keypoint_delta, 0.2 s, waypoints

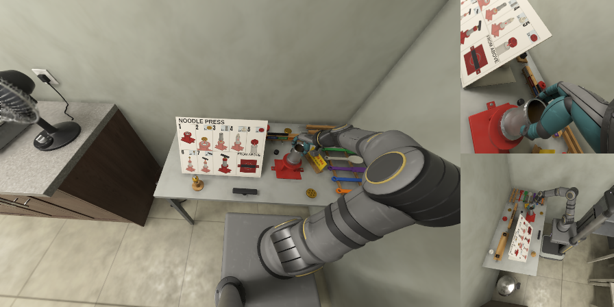R 310 555 426, 0 100 0, -40 0 92, 44, tips 12 9 105, 18 65 106, 3 66 106. Base. Head 3 54. Camera 736, 0 81 59, 100 0 0

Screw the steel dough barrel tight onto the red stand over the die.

R500499498474501512528500493t501521497i499487498m501490498 B500500500 E499500
